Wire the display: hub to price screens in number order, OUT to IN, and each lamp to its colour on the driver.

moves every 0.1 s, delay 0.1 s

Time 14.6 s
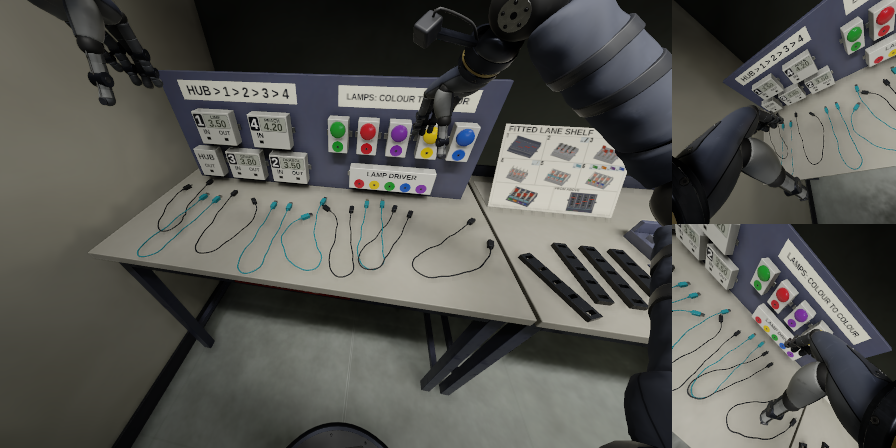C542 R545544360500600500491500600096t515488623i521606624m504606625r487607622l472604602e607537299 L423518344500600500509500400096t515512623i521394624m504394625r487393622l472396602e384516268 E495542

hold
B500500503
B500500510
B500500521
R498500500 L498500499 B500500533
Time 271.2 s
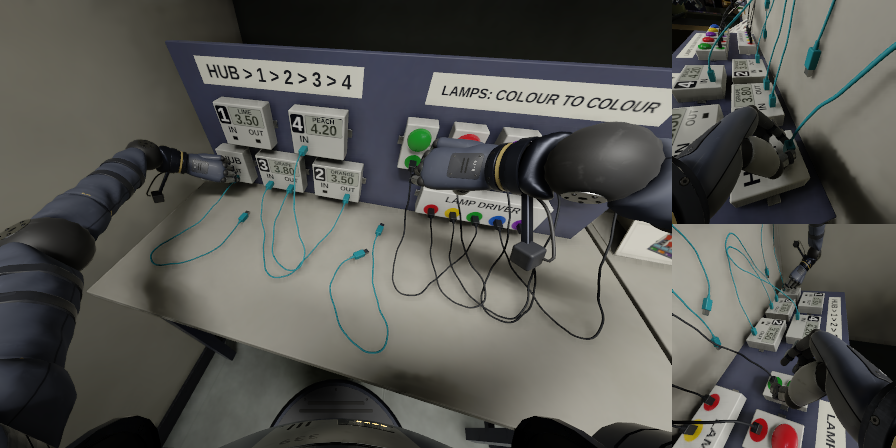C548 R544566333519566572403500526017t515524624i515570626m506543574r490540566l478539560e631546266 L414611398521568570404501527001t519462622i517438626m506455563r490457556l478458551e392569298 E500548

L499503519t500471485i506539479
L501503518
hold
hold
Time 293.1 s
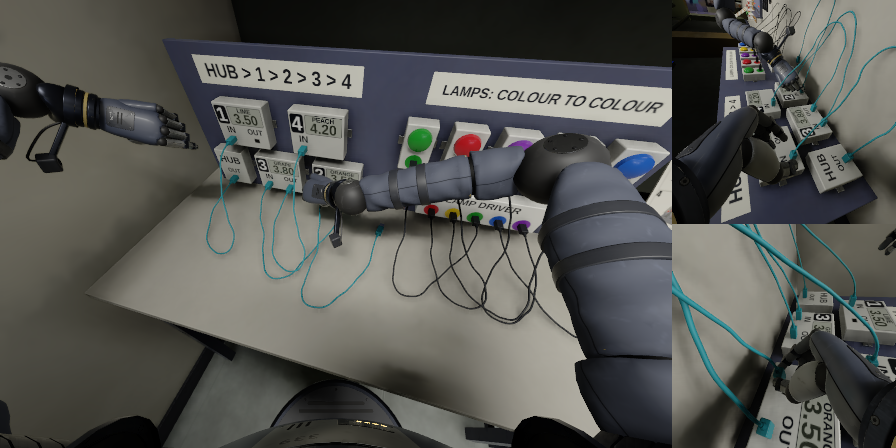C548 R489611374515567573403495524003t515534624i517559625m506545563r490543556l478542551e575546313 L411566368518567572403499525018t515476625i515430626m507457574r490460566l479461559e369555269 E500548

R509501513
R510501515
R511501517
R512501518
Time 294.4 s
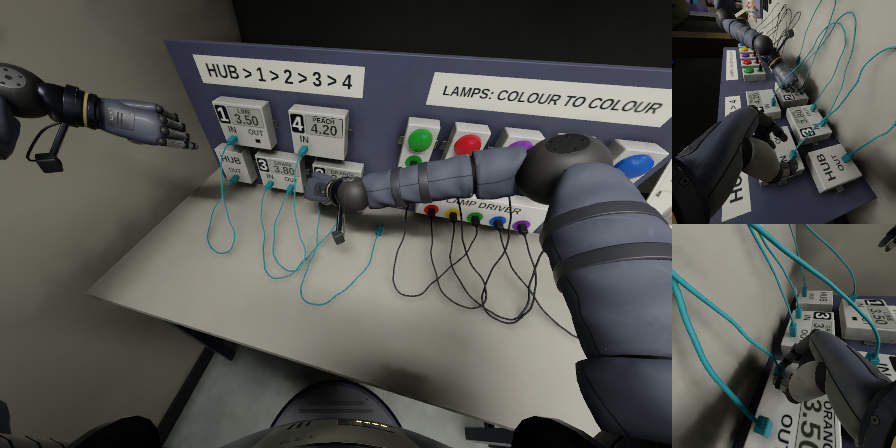C548 R489611376514567573403495524002t516536623i516561626m506545562r490543556l478542551e576546313 L411566368518567572403499525018t515476625i515430626m507457574r490460566l479461559e369555269 E500548

R500501496
hold
Rt506533483 L499499498
hold
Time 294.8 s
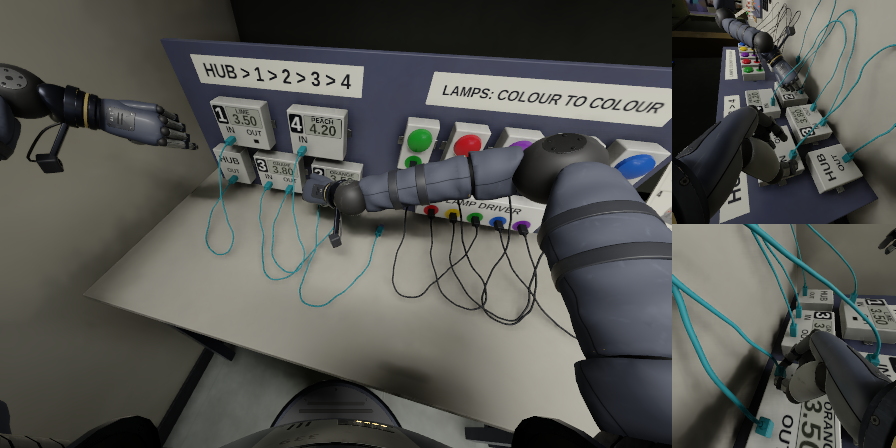C548 R489611374516566573403495525002t514536623i515561626m506545562r490543556l478542551e575546313 L411566368518567572403499525018t515476625i515430626m507457574r490460566l479461559e369555268 E500548

R501499499500500500500
hold
hold
hold
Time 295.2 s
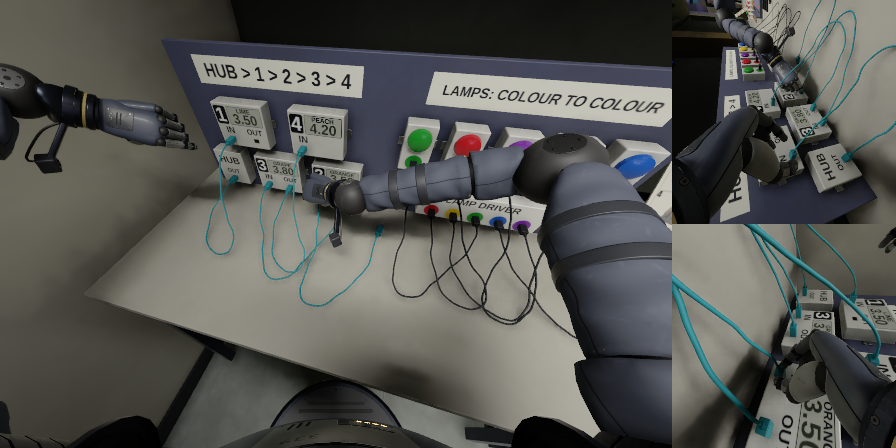C548 R489611375515566573403495525002t514536623i516561626m506545562r490543556l478542551e575546313 L410566368518567572403499525018t515476625i515430626m507457574r490460566l479461559e368555268 E500548

R500499499
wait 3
Rt506533485i507465482
Rt503516494i503482493
Rt500500499i500501500
Rt500499500i500502500
Rt500498500i500503500
Rt500497500i500503500
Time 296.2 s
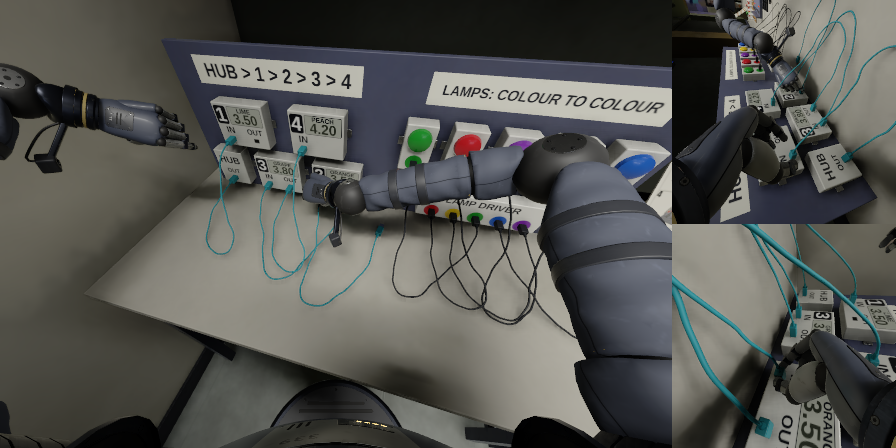C548 R489611375516566573403495525005t514533623i515563626m506545562r490543556l478542551e575546313 L410566368518567572403499525018t515476625i515430626m507457574r490460566l479461559e368555268 E500548

R500500500t500495500i499503500m500499503r500499502l500499502
Rm500499504r500499504
Rt501498501i500500499m500499508r500497505l501498506
R500496496t501495501i500503500m500500505r500499506l501499503 L506501498
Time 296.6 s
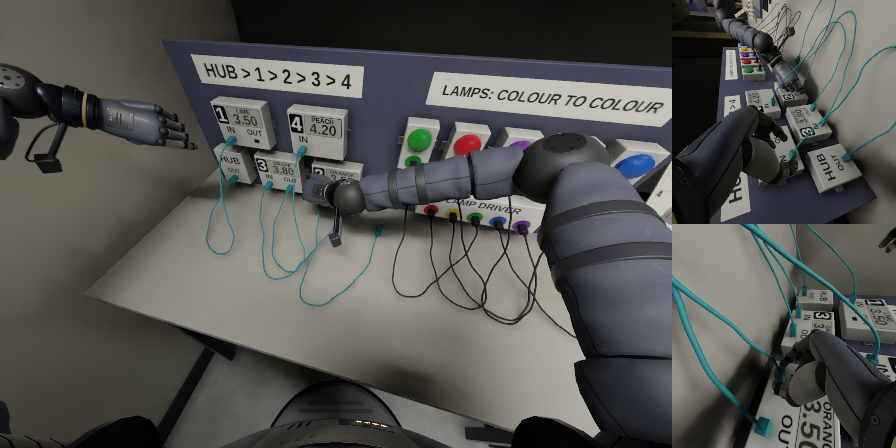C548 R489611375516566573403495525011t514529623i515566626m506544565r490542558l478541552e575546313 L410566368518567572403499525018t515476625i515430626m507457574r490460566l479461559e368555268 E500548

R499489490 L516503495
R501478483499500500500i500503500m500500502r500501503l501499503 L528505490
R506469479m500500502r500500502 L539507486500501500500
R512463476m500500502r500500502e516468489 L546509485
